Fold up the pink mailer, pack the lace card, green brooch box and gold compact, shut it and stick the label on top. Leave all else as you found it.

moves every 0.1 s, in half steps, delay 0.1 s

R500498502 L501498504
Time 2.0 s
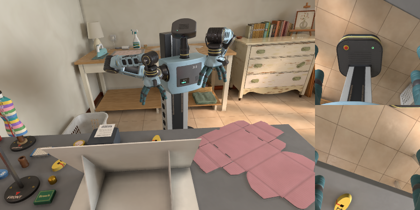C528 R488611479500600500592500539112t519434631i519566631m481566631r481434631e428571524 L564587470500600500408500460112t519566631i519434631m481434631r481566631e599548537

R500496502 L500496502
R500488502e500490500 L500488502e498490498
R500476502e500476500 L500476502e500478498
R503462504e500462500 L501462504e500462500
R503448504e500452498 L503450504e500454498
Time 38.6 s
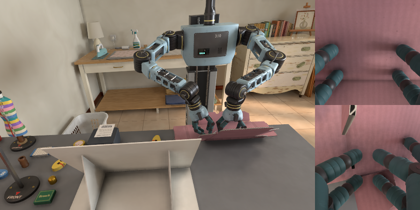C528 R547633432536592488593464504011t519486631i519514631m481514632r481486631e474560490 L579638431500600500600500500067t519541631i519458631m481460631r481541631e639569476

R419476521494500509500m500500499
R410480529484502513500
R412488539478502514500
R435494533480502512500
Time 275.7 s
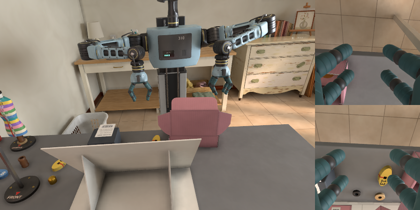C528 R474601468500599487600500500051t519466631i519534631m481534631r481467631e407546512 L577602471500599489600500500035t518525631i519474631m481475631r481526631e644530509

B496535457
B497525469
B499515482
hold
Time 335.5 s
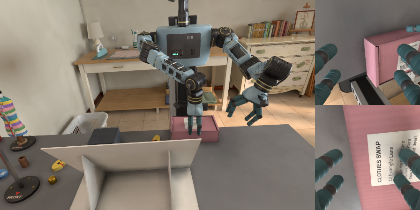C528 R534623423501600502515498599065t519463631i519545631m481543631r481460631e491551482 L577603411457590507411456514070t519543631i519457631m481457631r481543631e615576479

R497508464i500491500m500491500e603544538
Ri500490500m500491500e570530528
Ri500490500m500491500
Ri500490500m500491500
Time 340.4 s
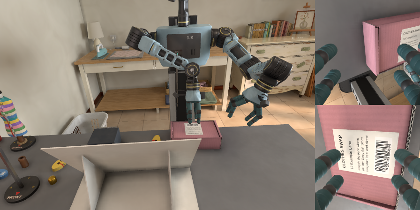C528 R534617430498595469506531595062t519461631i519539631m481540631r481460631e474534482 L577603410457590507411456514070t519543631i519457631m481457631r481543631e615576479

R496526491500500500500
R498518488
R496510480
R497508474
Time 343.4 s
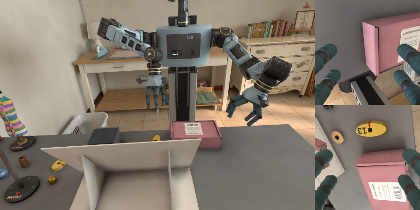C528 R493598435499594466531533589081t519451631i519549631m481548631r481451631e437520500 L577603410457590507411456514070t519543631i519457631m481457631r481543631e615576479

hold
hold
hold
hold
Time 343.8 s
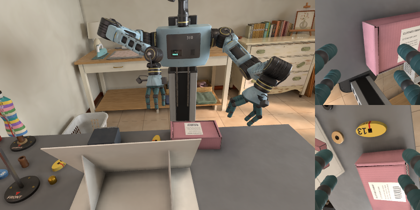C528 R493598436498594466531533589081t519451631i519549631m481548631r481451631e437520500 L577603410457590507411456514070t519543631i519457631m481457631r481543631e615576479

hold
hold
hold
hold
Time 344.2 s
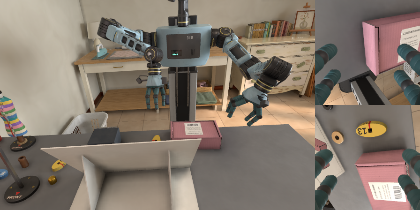C528 R493598436498594466531533589081t519451631i519549631m481548631r481451631e437520500 L577603410457590507411456514070t519543631i519457631m481457631r481543631e615576479

done
